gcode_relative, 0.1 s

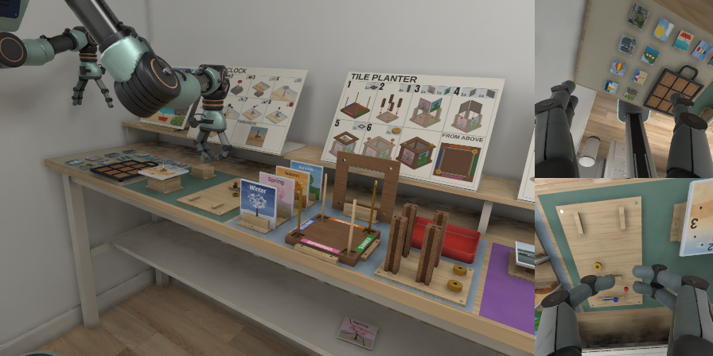R 424 -418 933, 0 0 -100, 38 93 0, 21, tips 0 -20 129, 12 18 131, -12 18 131. L 625 159 1045, 0 0 -100, 0 -100 0, 126, tips 0 75 145, 12 -74 147, -12 -74 147. Base. Camera -519 -833 1207, 92 24 -31, 26 -96 4

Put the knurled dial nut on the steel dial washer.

T1 G91 G1 X0.1 Y-16.6 Z-16.7 A0.3 B0.2 C1.3 S21.2
